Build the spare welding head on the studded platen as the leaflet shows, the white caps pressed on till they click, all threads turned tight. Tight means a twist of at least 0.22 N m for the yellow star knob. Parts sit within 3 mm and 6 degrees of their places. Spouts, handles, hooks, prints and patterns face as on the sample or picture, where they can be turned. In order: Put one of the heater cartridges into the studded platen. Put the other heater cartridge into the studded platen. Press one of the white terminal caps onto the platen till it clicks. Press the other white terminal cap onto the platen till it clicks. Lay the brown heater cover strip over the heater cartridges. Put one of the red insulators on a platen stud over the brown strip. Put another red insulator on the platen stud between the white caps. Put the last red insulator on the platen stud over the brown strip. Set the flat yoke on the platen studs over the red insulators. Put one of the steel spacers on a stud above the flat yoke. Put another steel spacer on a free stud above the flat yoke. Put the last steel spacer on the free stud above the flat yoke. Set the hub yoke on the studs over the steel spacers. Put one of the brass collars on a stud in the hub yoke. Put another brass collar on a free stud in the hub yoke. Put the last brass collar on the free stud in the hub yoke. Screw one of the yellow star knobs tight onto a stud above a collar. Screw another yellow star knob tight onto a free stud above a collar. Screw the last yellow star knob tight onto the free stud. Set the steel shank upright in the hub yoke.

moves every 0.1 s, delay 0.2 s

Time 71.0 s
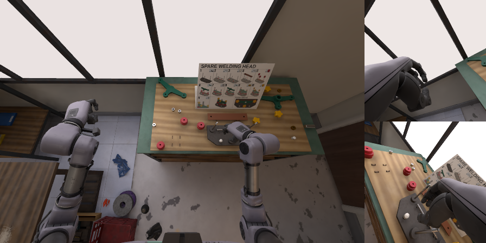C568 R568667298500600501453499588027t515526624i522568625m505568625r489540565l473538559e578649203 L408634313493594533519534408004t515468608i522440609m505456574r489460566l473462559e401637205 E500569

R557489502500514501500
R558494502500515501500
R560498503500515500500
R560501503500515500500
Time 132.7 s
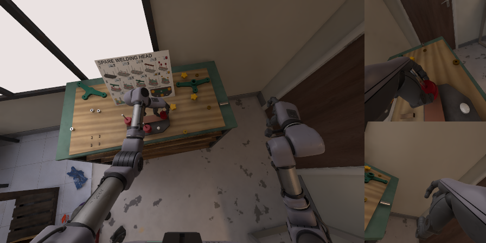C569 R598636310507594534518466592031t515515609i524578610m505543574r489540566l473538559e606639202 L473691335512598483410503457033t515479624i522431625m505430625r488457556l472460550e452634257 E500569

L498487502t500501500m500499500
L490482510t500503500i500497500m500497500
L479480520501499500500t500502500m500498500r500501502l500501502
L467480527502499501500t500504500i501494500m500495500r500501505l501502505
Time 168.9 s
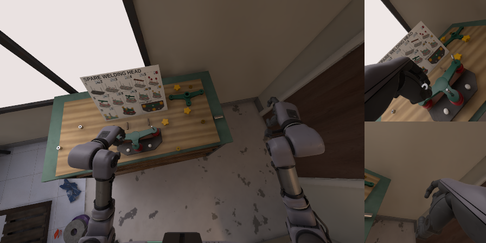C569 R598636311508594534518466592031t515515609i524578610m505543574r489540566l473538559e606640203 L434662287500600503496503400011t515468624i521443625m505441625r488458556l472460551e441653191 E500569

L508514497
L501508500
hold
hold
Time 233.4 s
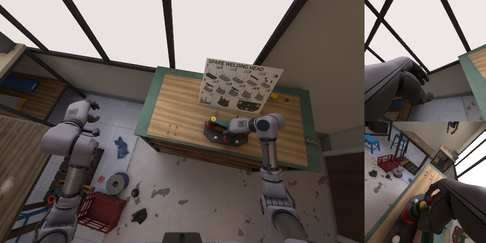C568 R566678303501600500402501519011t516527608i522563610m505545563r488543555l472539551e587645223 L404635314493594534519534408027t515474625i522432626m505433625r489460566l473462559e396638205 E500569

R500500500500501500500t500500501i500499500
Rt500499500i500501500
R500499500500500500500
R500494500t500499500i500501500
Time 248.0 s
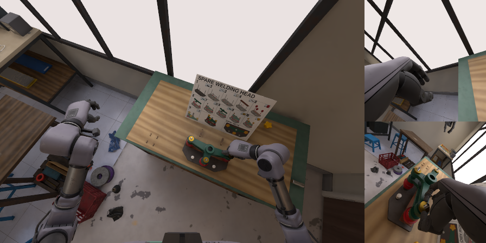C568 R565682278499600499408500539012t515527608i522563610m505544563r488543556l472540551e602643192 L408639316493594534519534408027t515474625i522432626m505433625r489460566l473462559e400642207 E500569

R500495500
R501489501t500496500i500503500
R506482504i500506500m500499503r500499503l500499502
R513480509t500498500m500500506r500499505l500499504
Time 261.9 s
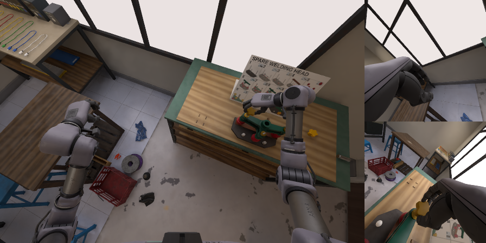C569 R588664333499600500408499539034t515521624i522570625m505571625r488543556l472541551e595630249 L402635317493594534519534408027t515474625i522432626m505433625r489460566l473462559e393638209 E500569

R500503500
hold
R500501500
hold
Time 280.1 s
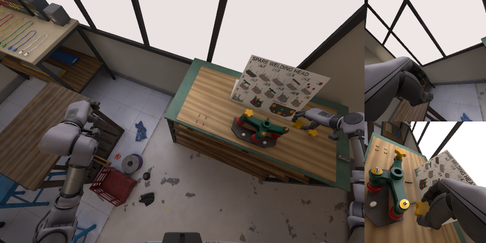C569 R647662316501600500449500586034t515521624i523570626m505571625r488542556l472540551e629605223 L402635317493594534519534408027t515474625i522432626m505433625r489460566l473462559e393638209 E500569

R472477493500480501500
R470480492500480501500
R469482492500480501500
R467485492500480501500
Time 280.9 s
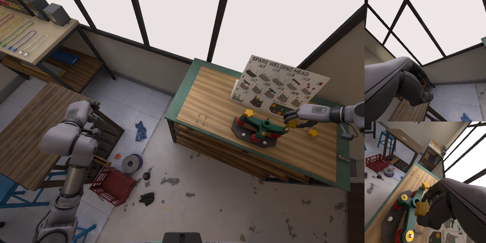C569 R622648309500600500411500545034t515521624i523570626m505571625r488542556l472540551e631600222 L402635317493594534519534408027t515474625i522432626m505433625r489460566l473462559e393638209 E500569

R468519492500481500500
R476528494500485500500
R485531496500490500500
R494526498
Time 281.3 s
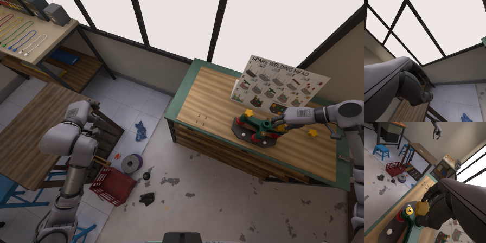C569 R609653306500600501402500520034t515521624i523570626m505571625r488542556l472540551e625611225 L402635317493594534519534408027t515474625i522432626m505433625r489460566l473462559e393638209 E500569

R498518499499498500500
R500508500
R500502501500500500500
R500500500
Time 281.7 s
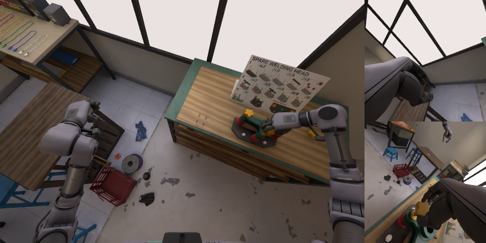C569 R606663305499600500401499513034t515521624i523570626m505571625r488542556l472540551e620617226 L402635317493594534519534408027t515474625i522432626m505433625r489460566l473462559e393638209 E500569

hold
hold
R500501500
R501502499
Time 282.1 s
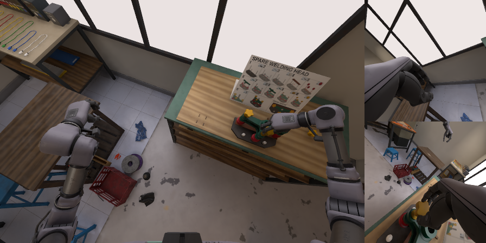C569 R606663305499600500401499513034t515521624i523570626m505571625r488542556l472540551e620617226 L402635317493594534519534408027t515474625i522432626m505433625r489460566l473462559e393638209 E500569

R500504499
R500505499
R500505500
R500503500
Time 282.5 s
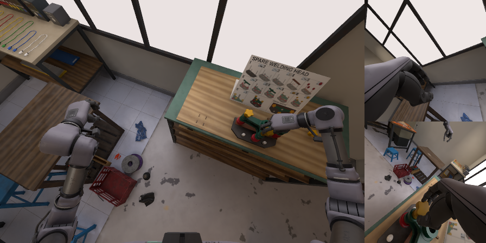C569 R606664305499600500401499514034t515521624i523570626m505571625r488542556l472540551e620618225 L402635317493594534519534408027t515474625i522432626m505433625r489460566l473462559e393638209 E500569

R500501500
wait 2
R500502500t503528492i499485496m500486496
R500504500t505538486i498480494m500481493r500501500
R500505500t505539485i498479493
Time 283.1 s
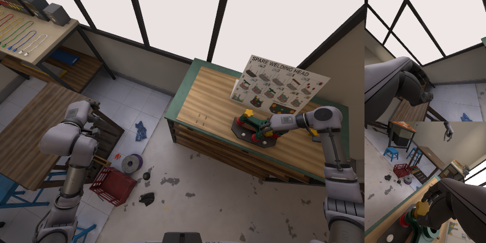C569 R606665305499600500401499514034t515521624i523570626m505571625r488542556l472540551e619618225 L402635317493594534519534408027t515474625i522432626m505433625r489460566l473462559e393638209 E500569

R500504500500504500500t505540484i498479493m500480492
R500503500500522500500
R500502500500539500500t504530490i499484495m500484494
R499501500500532500500t501510498i500494499m500494499
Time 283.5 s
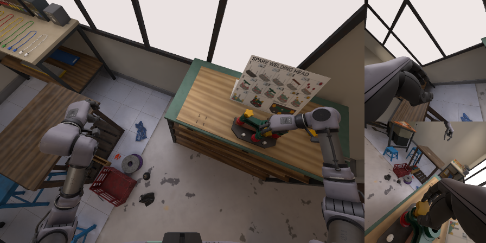C569 R606667305499600500402499518032t514522624i522569625m505570625r488543556l472540551e621617222 L402635317493594534519534408027t515474625i522432626m505433625r489460566l473462559e393638209 E500569

Rt500499500i500499500m500499500
Ri500501500m500501500
R500500499t501500500
Rt501500500i500501500m500501500
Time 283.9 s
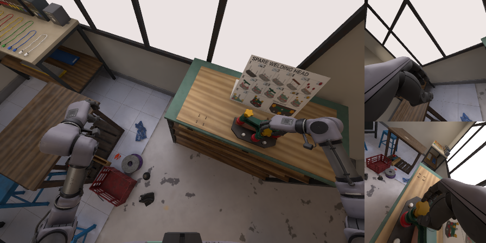C569 R606667305500600500414499551035t514520624i523570626m505571626r488543556l472540551e626611215 L402635317493594534519534408027t515474625i522432626m505433625r489460566l473462559e393638209 E500569

R500500500t501498500i500503500m500502500
R496500503t501495500i501508500m500506500r500499503l500499502
R492499505t501491500i501512499m500510499r500499505l500499504
R486499500i501508500m500508500r500499505l501498505
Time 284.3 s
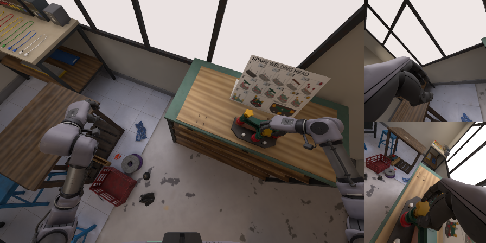C569 R606667305500600500414499551040t514518624i523573626m505574626r488543556l472540551e626612215 L402635317493594534519534408027t515474625i522432626m505433625r489460566l473462559e393638209 E500569

R481499493i500503500m500503500r500499505l500499505
R477500495r500499504l500499504
R476501503t502504500r500498504
R480500515500501500500t502506500
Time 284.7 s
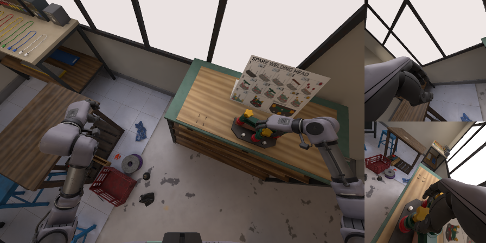C569 R600666304500600500414500551060t514507624i524582626m505582626r489541562l473538557e624614214 L402635317493594534519534408027t515474625i522432626m505433625r489460566l473462559e393638209 E500569

R487500522t500508500l500500501
R499500525t498509500r500500501
R510500524t495506500
R520500516t494502500
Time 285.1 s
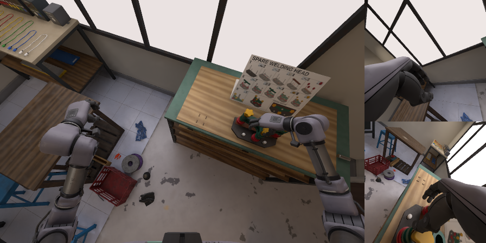C569 R593667310500600500415500552055t520511624i524582626m505581626r489540566l473538559e615625221 L401635317493594534519534408027t515474625i522432626m505433625r489460566l473462559e393638209 E500569

R525500508500499499500t494498500
R525500496t495495500
R521501486t497492500
R513502478t499491500
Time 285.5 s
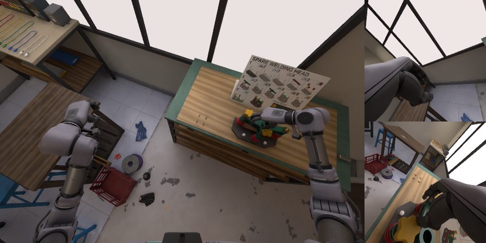C569 R600666316500600500414500551046t514520624i524582626m505581626r489540566l473538560e616623225 L402635317493594534519534408027t515474625i522432626m505433625r489460566l473462559e393638209 E500569

R503501474t502491500
R491501476t504494501
R482501483t506497501
R476501494
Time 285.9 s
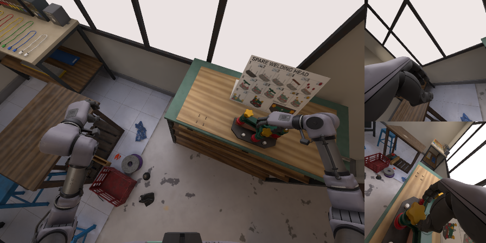C569 R604667307501600500414501551057t510510624i524582626m505581626r489540566l473538560e624614216 L402635317493594534519534408027t515474625i522432626m505433625r489460566l473462559e393638209 E500569

R476500504t505504500
R481500515t503507500
R489500522t502508500
R500500525t498508500
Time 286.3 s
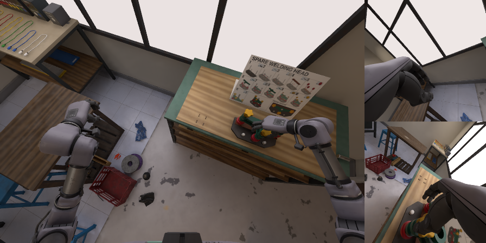C569 R595667306501600500414500551061t517505624i524582626m505581626r489540566l473538560e619620216 L402635317493594534519534408027t515474625i522432626m505433625r489460566l473462559e393638209 E500569

R510499524t495506500
R520500517t494502500
R525500507t493498500
R525501495t495495500
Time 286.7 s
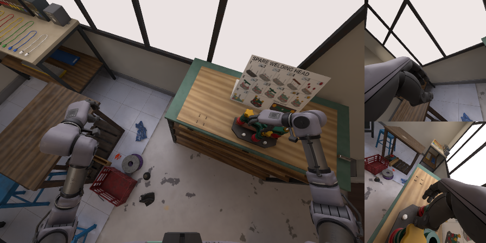C569 R595667315500600500414500552049t519518624i524582626m505581626r489540566l473538560e613626225 L402635317493594534519534408027t515474625i522432626m505433625r489460566l473462559e393638209 E500569

R521501486t497492500
R513502478t499490500
R503502474t502491500
R491501476t504494500
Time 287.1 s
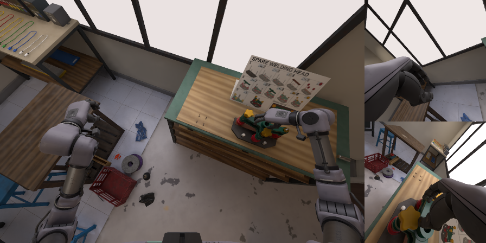C569 R604667313500600500414500551050t511517624i524582626m505581626r489540566l473538560e620619221 L402635317493594534519534408027t515474625i522432626m505433625r489460566l473462559e393638209 E500569

R482501483t505498501
R477500494t505501501
R477500504t505504501
R481500515t504506500
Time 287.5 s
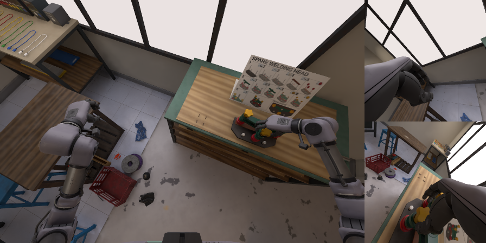C569 R600667304501600500414501551061t513505624i524582626m505581626r489540566l473538560e623615214 L402635317493594534519534408027t515474625i522432626m505433625r489460566l473462559e393638209 E500569

R488500522t502508500
R499500525t499508500
R510500524t496507500
R520500517t494502500
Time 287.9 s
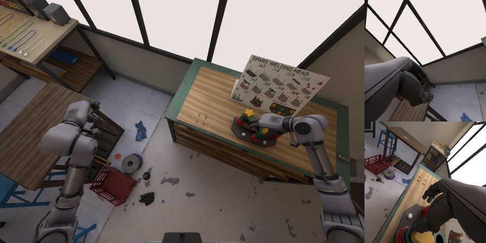C569 R593667310500600500414500551056t521510624i524582626m505581626r489540566l473538560e615625221 L401635317493594534519534408027t515474625i522432626m505433625r489460566l473462559e393638209 E500569

R525500508t493498500
R525501495t494494500
R522501486t496492500
R514502478t498490500
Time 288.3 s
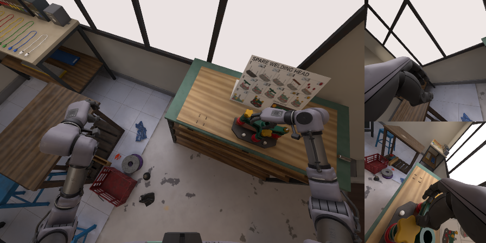C569 R600667316500600500414500551046t515520624i524582626m505581626r489540566l473538560e615624225 L402635317493594534519534408027t515474625i522432626m505433625r489460566l473462559e393638209 E500569

R503502475t502490501
R491501476t504493501
R482500483t506497501
R478500494t506501500
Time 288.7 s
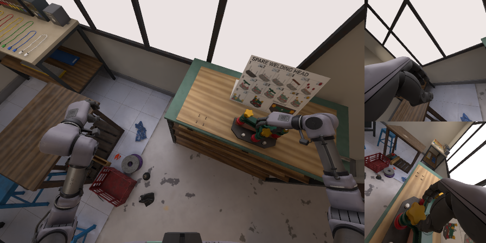C569 R604667307501600500414501551057t510509624i524582626m505581626r489540566l473538560e623615216 L402635317493594534519534408027t515474625i522432626m505433625r489460566l473462559e393638209 E500569

R477501504t505504500
R481501515t503506500
R488500522t501508500
R499500525t498509500
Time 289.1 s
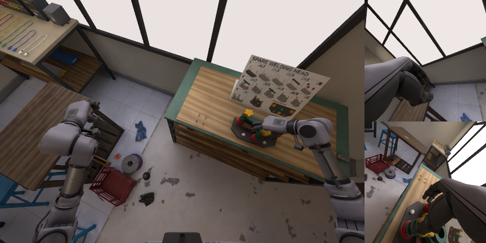C569 R595668306500600500414500551061t517505624i524582626m505581626r489540566l473538560e619621216 L402635317493594534519534408027t515474625i522432626m505433625r489460566l473462559e393638209 E500569

R510499524
R520500517t494503500
R525500508t494498500
R526501496t495495500
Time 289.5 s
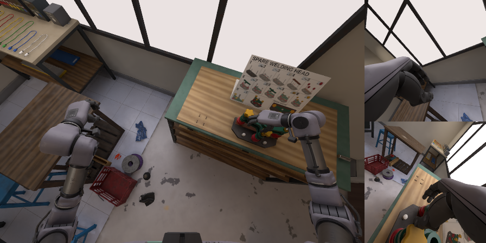C569 R595667314500600500414500552049t519518624i524582626m505581626r489540566l473538560e613626225 L401635317493594534519534408027t515474625i522432626m505433625r489460566l473462559e393638209 E500569

R522501486t496492500
R514502478t499490500
R506502475t502490500
R504502479t505493500
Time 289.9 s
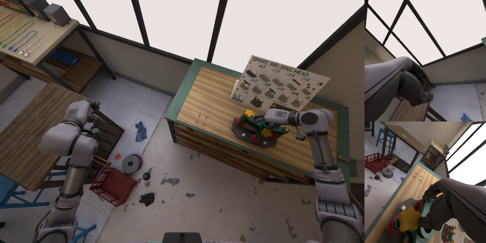C569 R604667312501600500414500551049t510517624i524582626m505581626r489540566l473538560e619620221 L402635317493594534519534408027t515474625i522432626m505433625r489460566l473462559e393638209 E500569

R507502486500497500500t506497500
R507501494500481500500
R503500499500466500500t502503501
R499499501500471501500t500504501
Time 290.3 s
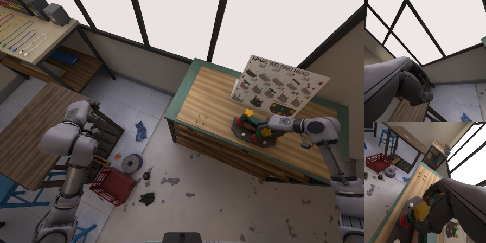C569 R606668305501600500412501548058t515508624i524582626m505581626r489540566l473538560e624614217 L402635317493594534519534408027t515474625i522432626m505433625r489460566l473462559e393638209 E500569

hold
hold
hold
R500500501499495500500t500501500i500498500m500498500
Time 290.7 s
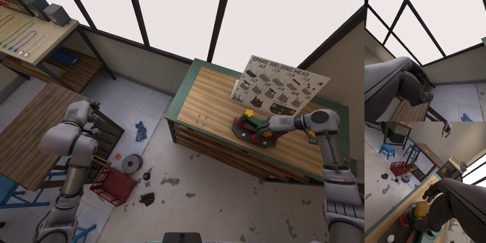C569 R606668305500600501402500519055t515512625i524582626m505581626r489540566l473538560e619619224 L402635317493594534519534408027t515474625i522432626m505433625r489460566l473462559e393638209 E500569

R501500501499491500500t500504500i500495500m500495500
R500500501500493500500m500495500
Rt500504500i500495500m500494500
Rt500504500i499495500m500494500
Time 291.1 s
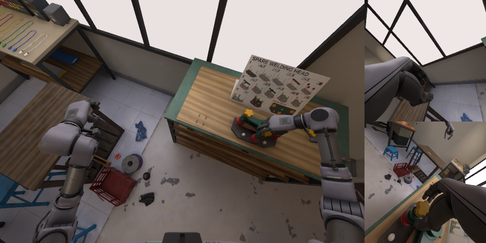C569 R606668305500600500401500511049t515514625i523578626m505578626r489540566l473538560e617621227 L402635317493594534519534408027t515474625i522432626m505433625r489460566l473462559e393638209 E500569

Rt500504500i499494500m500494500
Rt500505500i499494500m500499500
R501500500500503500500t500505500i500499500
R502500500500522500500t500505500
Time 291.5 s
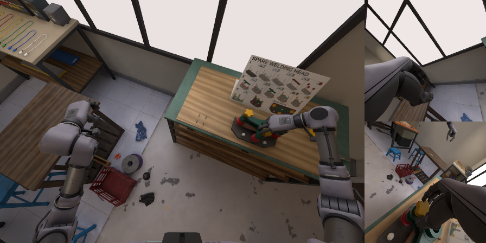C569 R606668305500600500401500510039t515518625i523573626m505573626r489540566l473538560e617621227 L402635317493594534519534408027t515474625i522432626m505433625r489460566l473462559e393638209 E500569

R502500500500544499500t501513497i499491498m500491497r500500499l500500499
R501500500500553499500t502527492i498481495m500484495r500500497l500500497
R500500501501553500500t504536486i498473492m500479492
R500500501501551500500m500481493r500500497
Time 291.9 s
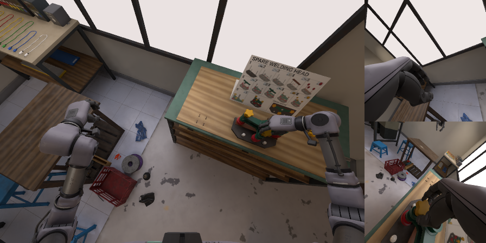C569 R607668305501600499412501547035t514523624i523575626m505572625r489540566l473538559e625612214 L402635317493594534519534408027t515474625i522432626m505433625r489460566l473462559e393638209 E500569

R500500500501550500500t505536486i498473492m500482493r500500497l500500498
R500499501501551500500l500500498
R500499501502554500500r500500497l500500498
R501500501502557499500t507536485i498474492r500500497l500500498
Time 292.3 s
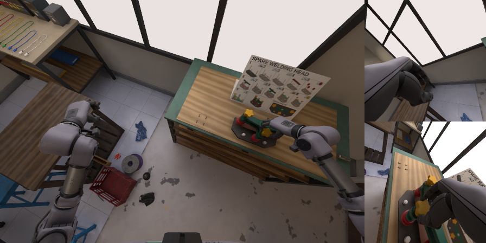C569 R606668305500600499464501593032t513524624i523573626m505569625r489540562l473538556e627610203 L402635317493594534519534408027t515474625i522432626m505433625r489460566l473462559e393638209 E500569

R502499501501559499500
R503499501500560499500t510537485r500501497l500501498
R503499501500560499500
R503499500500550499500t513538485l500501498
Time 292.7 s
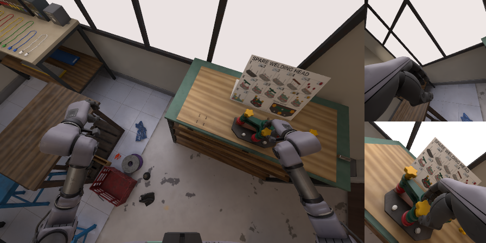C569 R606668306499600500541500591032t510523624i523572626m505569625r489540558l473538554e600638204 L401635317493594534519534408027t515474625i522432626m505433625r489460566l473462559e393638209 E500569

R502499499499530499500t516539485i498476493r500501499
R503499498499512498500t519539485i498478493r500502499l500501499
R503499497t521539485
hold
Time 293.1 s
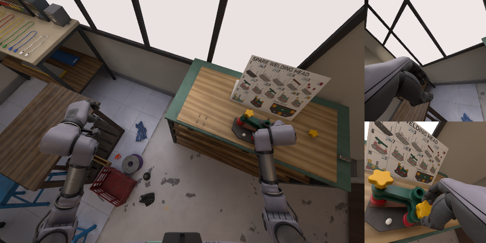C569 R606668306499600500582501557032t505523623i523571626m505568625r488541556l473539552e582647214 L402635317493594534519535408027t515474625i522432626m505433625r489460566l473462559e393638209 E500569

R503499497499500500500t513525494i499486497m500489497
R503499498499496500500t502504500i500497500m500498500r500499500
R503499498500494499500t499500500i500500499m500501500
R503499498500496499500t499500500i500501500
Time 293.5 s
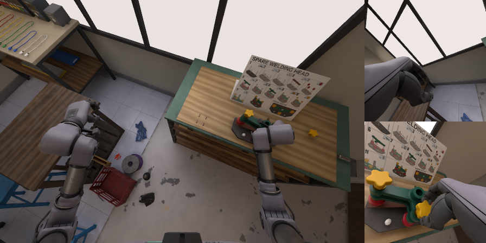C569 R606668306499600500581500558033t506522624i523572626m505569625r488543556l472539551e583647214 L402635317493594534519534408027t515474625i522432626m505433625r489460566l473462559e393638209 E500569

R502499498t499500499
R501496499i500499500m500501500
R500492499t499496499i500502500m500504500
R500486500t504493500i501506499m500508500r500499504l500499503
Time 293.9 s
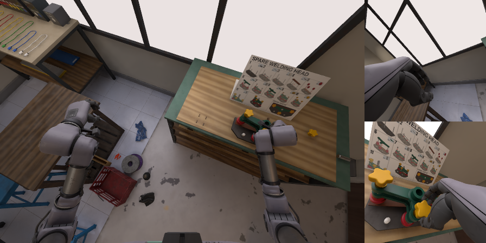C569 R607668306500600500579500562036t505520623i523575626m505570625r488542556l472539551e585646213 L402635317493594534519534408027t515474625i522432626m505433625r489460566l473462559e393638209 E500569

R500485500500493500500t507492501i501509499m500511500r500498506l500499504
R501490500500478500500t508494501m500509500r500498506l500499505
R501496500500465500500i500503500m500504500r500499506l500499505
R501498499500458500500t503499500i500499500l500499504
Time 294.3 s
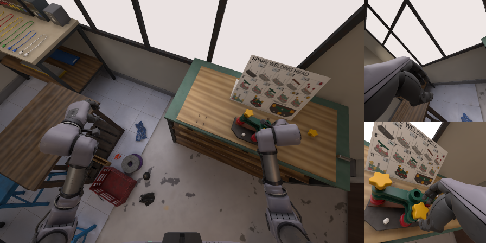C569 R607663306500600500574500567052t510514624i524582625m505579625r489540560l473539554e592643211 L402635317493594534519534408027t515474625i522432626m505433625r489460566l473462559e393638209 E500569

R500496500500463501500i500498500r500500503
R501490501500479501500i500498500
R506486503500495501500
R518489506500504501500
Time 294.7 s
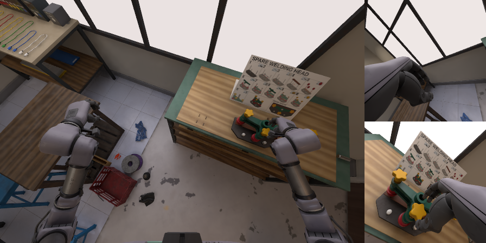C569 R608661306501600499532500595055t514512624i524582625m505581625r489540565l473537559e616625203 L402635317493594534519534408027t515474625i522432626m505433625r489460566l473462559e393638209 E500569

R529496508500507500500
R534506509501508500500t501500500
R529513508501507500500
R521514506500505500500
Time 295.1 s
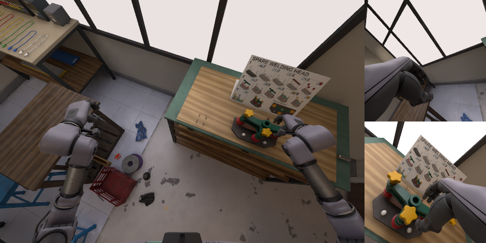C569 R616658308500600499537500593054t514512624i524581625m505581625r489540565l473537559e623616205 L402635317493594534519534408027t515474625i522432626m505433625r489460566l473462559e393638209 E500569

R513510504
hold
hold
hold
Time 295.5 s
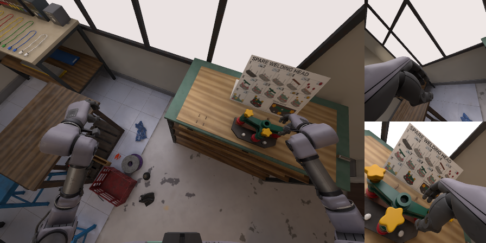C569 R623663311500600500542500591054t515512624i524581625m505581625r489540565l473537559e621618206 L402635317493594534519534408027t515474625i522432626m505433625r489460566l473462559e393638209 E500569

hold
B505496496
B515488487
B527477476
B537468467
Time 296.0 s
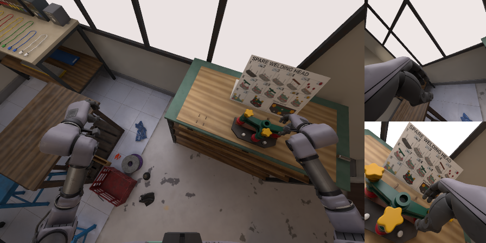C569 R624663310500600500543500590054t515512624i524581625m505581625r489540565l473537559e623618206 L403635318493594534518534408027t515474625i522432626m505433625r489460566l473462559e395638212 E500569

B544462461
B546460458
B544462460
B538467465
